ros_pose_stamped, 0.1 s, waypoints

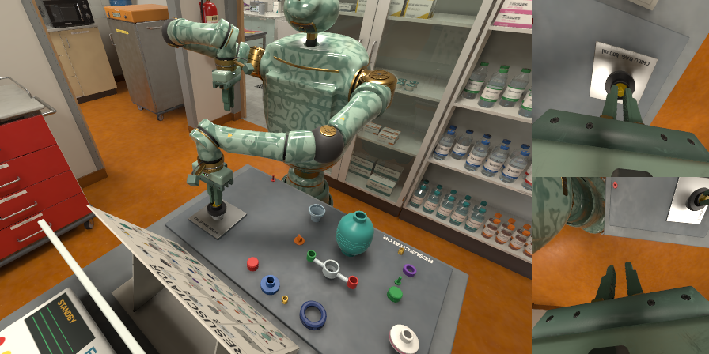R 333 -149 271, 0 0 -100, 94 34 0, 18. L 560 9 89, 1 0 -100, 7 -100 0, 11. Base. Camera 925 489 625, -62 -49 -61, -63 77 2
right_pose: {position: {x: 0.3325, y: -0.1488, z: 0.2706}, orientation: {x: 0.573, y: 0.819, z: 0.000, w: 0.002}}
right_gripper: {position: 0.0182}
left_pose: {position: {x: 0.5596, y: 0.0092, z: 0.0890}, orientation: {x: 0.999, y: 0.033, z: 0.003, w: 0.002}}
left_gripper: {position: 0.0109}
base: {forward: 0.0000, left: 0.0000, turn_left: 0.000}

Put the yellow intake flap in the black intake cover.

right_pose: {position: {x: 0.3330, y: -0.1479, z: 0.2698}, orientation: {x: 0.572, y: 0.820, z: -0.001, w: 0.002}}
left_pose: {position: {x: 0.5593, y: 0.0097, z: 0.0892}, orientation: {x: 1.000, y: 0.029, z: 0.000, w: -0.003}}
left_gripper: {position: 0.0509}
base: {forward: 0.0002, left: -0.0008, turn_left: 0.001}
